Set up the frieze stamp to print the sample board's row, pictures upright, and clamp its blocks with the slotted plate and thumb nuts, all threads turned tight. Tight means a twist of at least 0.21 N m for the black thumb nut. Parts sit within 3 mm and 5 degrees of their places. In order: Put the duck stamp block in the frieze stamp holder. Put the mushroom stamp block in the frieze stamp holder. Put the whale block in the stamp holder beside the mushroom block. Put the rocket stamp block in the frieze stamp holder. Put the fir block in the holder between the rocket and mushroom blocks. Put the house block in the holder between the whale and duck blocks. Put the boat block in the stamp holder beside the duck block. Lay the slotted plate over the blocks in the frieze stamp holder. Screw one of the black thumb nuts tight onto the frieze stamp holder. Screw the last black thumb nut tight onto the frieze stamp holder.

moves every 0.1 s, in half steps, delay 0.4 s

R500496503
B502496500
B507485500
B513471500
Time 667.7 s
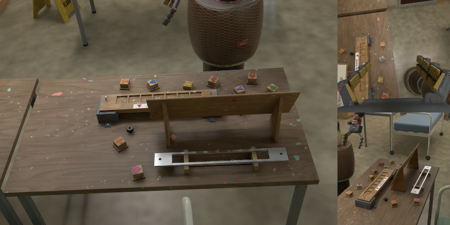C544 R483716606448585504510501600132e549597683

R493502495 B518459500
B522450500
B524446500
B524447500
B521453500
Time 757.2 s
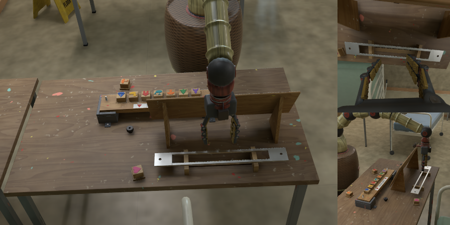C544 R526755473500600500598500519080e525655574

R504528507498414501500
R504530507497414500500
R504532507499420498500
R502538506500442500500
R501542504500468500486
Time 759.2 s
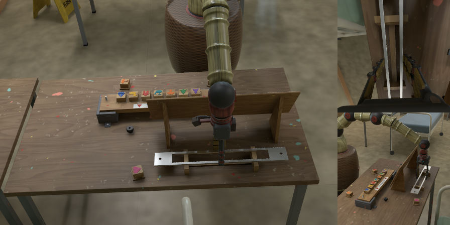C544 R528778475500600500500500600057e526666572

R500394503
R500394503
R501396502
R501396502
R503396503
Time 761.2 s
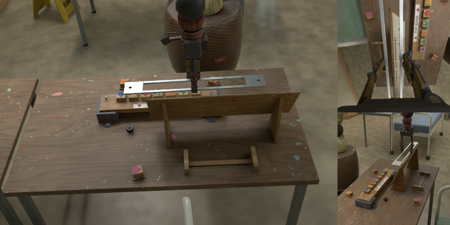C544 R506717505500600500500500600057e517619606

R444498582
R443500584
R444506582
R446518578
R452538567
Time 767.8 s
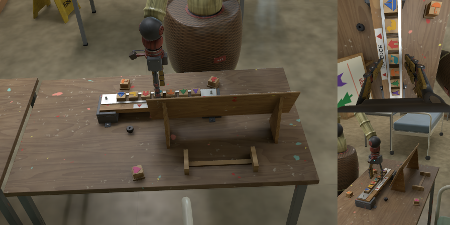C544 R474762550500600500504500600070e504623622

R633512486500546500500
R634512487499550498496
R634512487499550498500
R636512486500550497500
R636512483500550497500
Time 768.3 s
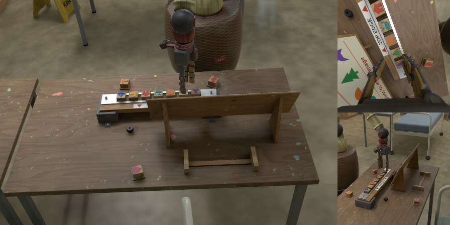C544 R503757545499600500538500593054e517619623

R634514485499548498500
R633514486499546498500
R633514486497544497500
R630512486499538496500
R626514487500534497500
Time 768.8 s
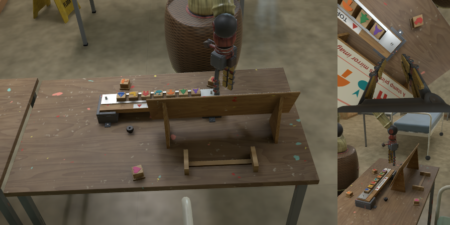C544 R538760541499600501574500567050e531621619

R604524489500528497500
R579536493499522498500
R541540496
R514538498
R498524501
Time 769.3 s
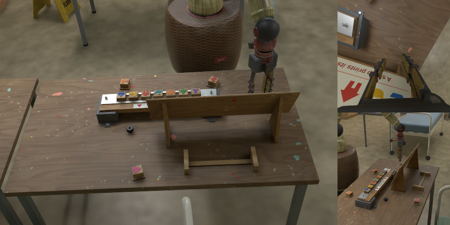C544 R576765537499600501595501533050e549628611

hold
hold
hold
hold
hold
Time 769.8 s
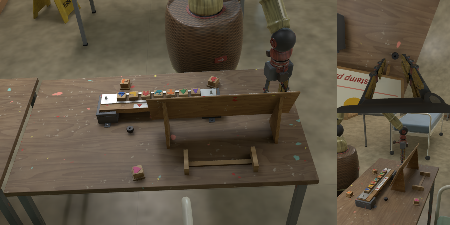C544 R584774536499600500597501526050e553633607

R496498498
R495498497
hold
hold
hold
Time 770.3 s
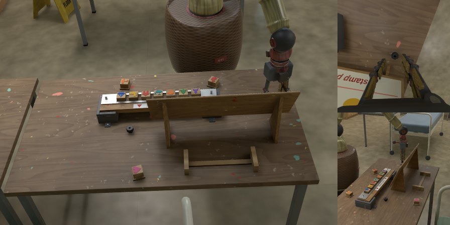C544 R584774536500600500597500526050e553633607

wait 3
R499512508
R503528513
R503540516
R503538510500500500486
R501530507
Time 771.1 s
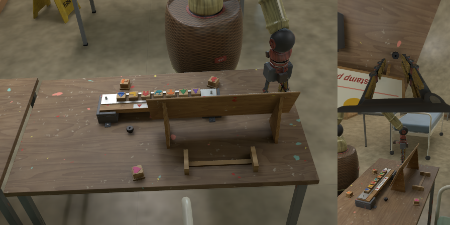C544 R583774535500600500597500526050e553633607

R500520503
R497510503
hold
hold
R497496500499500498478
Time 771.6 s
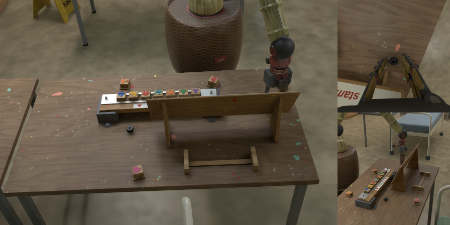C544 R585784537499600500597501526050e555638604

hold
hold
hold
hold
hold
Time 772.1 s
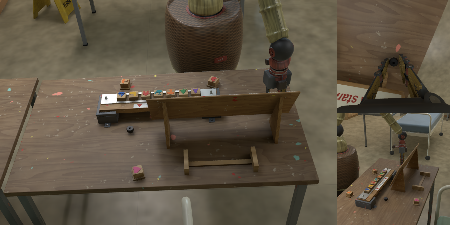C544 R584785537500600500597500526030e555639604

hold
hold
R494472502500496500500
R487450503500486500500
R460440508500456500500
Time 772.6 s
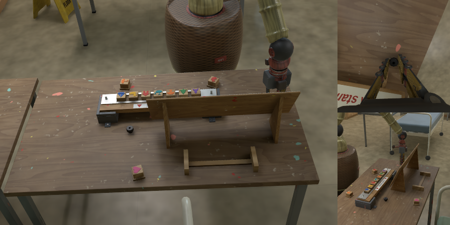C544 R584785537500600500597500526027e555639604

R432448516503428500500
R422458517502412499500
R425466514500410500500
R428474514501408502500
R432474513501408502500
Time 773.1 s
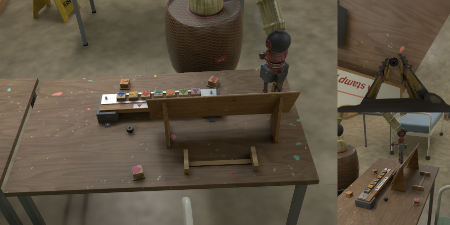C544 R579776539500600499589500546026e552633608

R435474514501408502500
R437472512498410501500
R438474514498410501500
R438474514500408500500
R435474514500408500500
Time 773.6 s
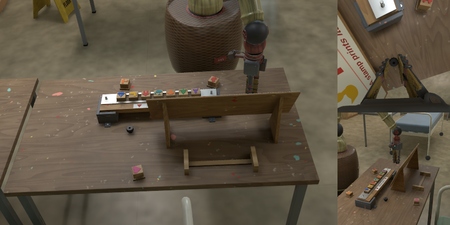C544 R561768542501600500527500596026e541625614

R434474515501408502500
R432472516501408502500
R429470516500408500500
R426476516500412500500
R429488516498420501500
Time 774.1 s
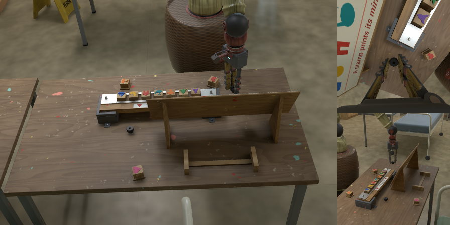C544 R544762546501600500447501585026e533620620

R454510511500448503500
R478526505501476502500
R497522503
hold
hold
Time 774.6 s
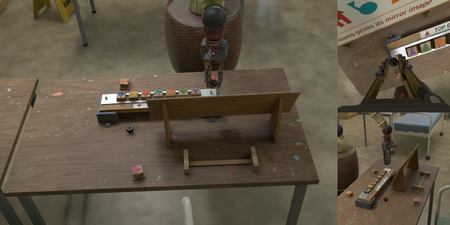C544 R525758549501600500403501523026e525616625

hold
hold
R498498501
hold
hold
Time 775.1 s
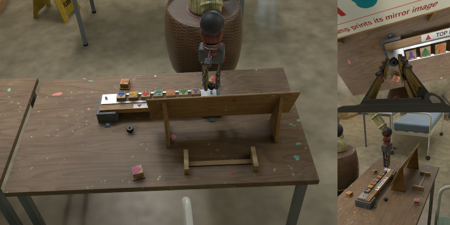C544 R525761550500600500402500520026e525617623

hold
hold
hold
hold
R503496503
hold
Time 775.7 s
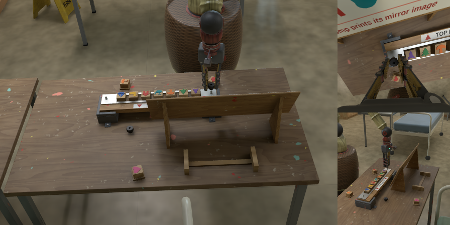C544 R525761550500600500402500520026e525617623

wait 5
R500504503
R498510501
R498512501
R498510501
R500508503
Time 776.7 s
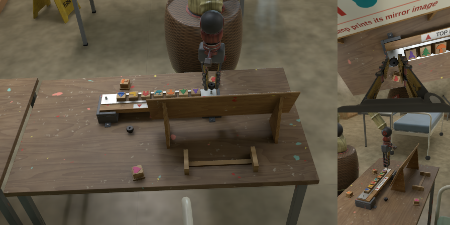C544 R525761550500600500402500520026e525617623

R500506503
R500506503
R500506503
R500504503
hold
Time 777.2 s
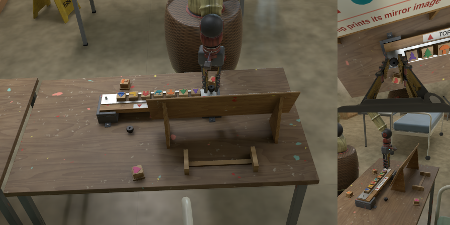C544 R525765550500600500402500520026e525619621

hold
hold
R501498504
R501500504500508500500
R501502504500548500500
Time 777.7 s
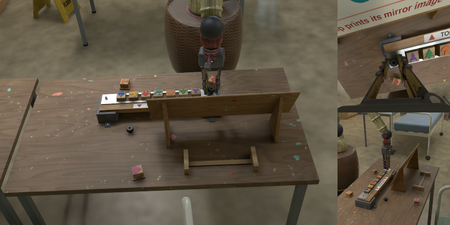C544 R525766549500600500402500520026e525620620

R500502503500594500500
R501502504500620500500
R501502504500626500500
R501502504500626500500
R503502503500626500500
R503502503500626500500
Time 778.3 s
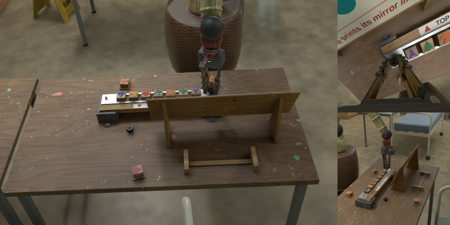C544 R525767549500600500414500551026e525620620

R501502502500626500500
R501502502500626500500
R501502502500626500500
R503502500500626500500
R503502500500626500500
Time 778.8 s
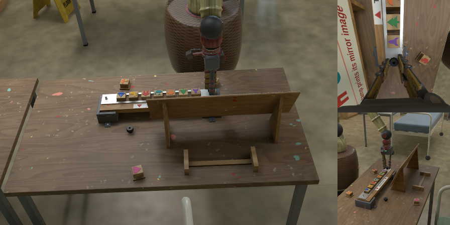C544 R525767550500600500509500600026e525619620

R500502500500626500500
R500502500500626500500
R500502500500626500500
R500502500500624500500
R500502500500624500500
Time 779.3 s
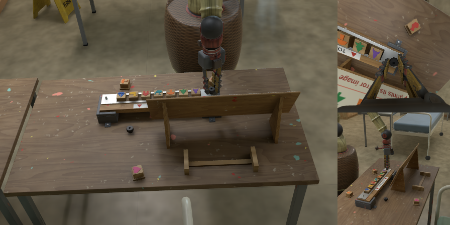C544 R525767550500600500594500535026e525619620

R498502501500626500500
R498502501500626500500
R498502501500626500500
R498502501501626502500
R497502503501626502500
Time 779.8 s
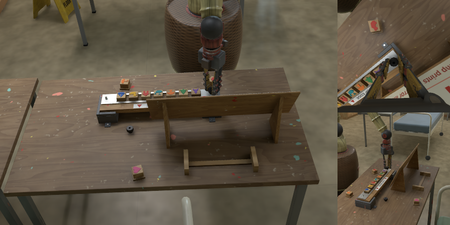C544 R525767550500600500573500431026e525619619

R497502503501626502500
R497502503501626502500
R497502503500626500500
R498502504500618500500
R498502504501576502500
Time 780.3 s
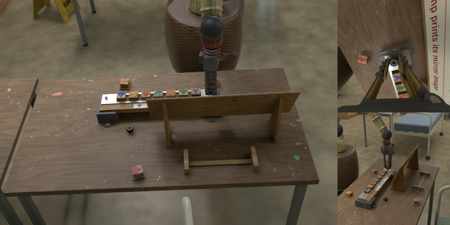C544 R525767550500600500469500405026e525619619

hold
hold
hold
R498502504500502500511
hold
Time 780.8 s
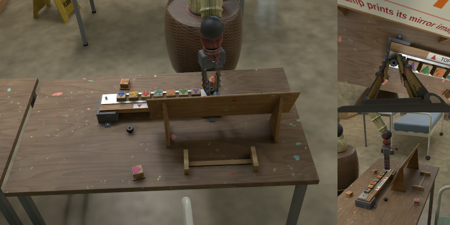C544 R525767549500600500403500475026e525618619

hold
Re501518502
hold
hold
hold
hold
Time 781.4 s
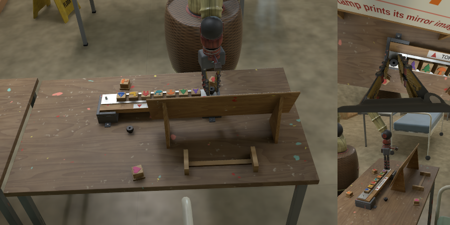C544 R525767549500600500403500476027e525618619

R500496503500472500500
R500494503500426500500
R500494503500392500500
R500494503500378500500
R500496503500376500500
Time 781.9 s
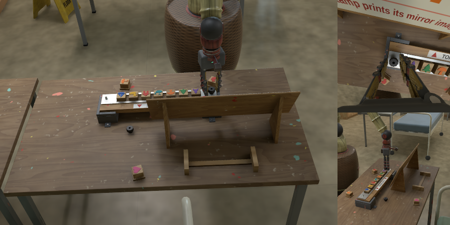C544 R525767550500600500405500470038e525619619

R500496503500378500500
R500498503500378500500
R500498503500376500500
R500498503500376500500
R498496501502378499500
